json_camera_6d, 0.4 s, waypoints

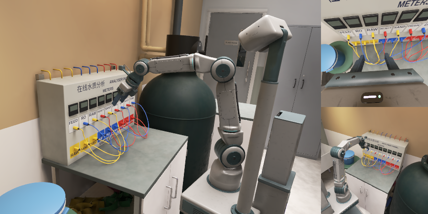R -210 -28 1103, -58 69 44, 39 -24 89, 60. Base. Camera 605, 7 -96 -28
{"arm": {"position": [-0.210, -0.028, 1.103], "rotation": [-0.716, -0.686, 0.127, 0.388, -0.239, 0.890], "gripper": 0.060}, "base": [0.000, 0.000, 0.000]}

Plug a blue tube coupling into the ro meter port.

{"arm": {"position": [-0.167, -0.069, 1.117], "rotation": [-0.746, -0.649, 0.149, 0.386, -0.240, 0.891], "gripper": 0.060}, "base": [0.000, 0.000, 0.000]}
